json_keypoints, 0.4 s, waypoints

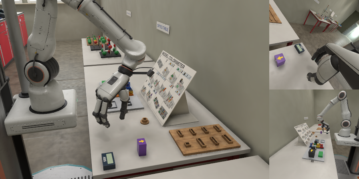R 344 -204 103, 0 2 -100, -90 -43 -1, 60, tips 21 26 177, 33 107 178, 9 107 178, -14 57 94, -30 55 85. Base. Camera 245 -1022 592, 21 89 -40, 97 -23 -1
{"arm": {"points": [343.2, -205.9, 223.1, 379.5, -186.4, 103.5, 307.7, -221.1, 102.7], "thumb": [21.5, 25.9, 176.6], "index": [33.5, 106.6, 177.6], "middle": [8.8, 107.4, 177.7], "ring": [-14.0, 57.2, 93.9], "little": [-30.1, 55.2, 84.9]}, "base": [0.0, 0.0, 0.000]}

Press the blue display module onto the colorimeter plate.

{"arm": {"points": [297.9, -349.9, 181.7, 338.1, -348.1, 61.8, 258.1, -349.7, 61.7], "thumb": [21.6, 25.7, 176.6], "middle": [8.7, 107.1, 177.6], "ring": [-14.1, 57.4, 93.4], "little": [-30.5, 55.5, 84.4]}, "base": [0.0, -0.1, 0.000]}
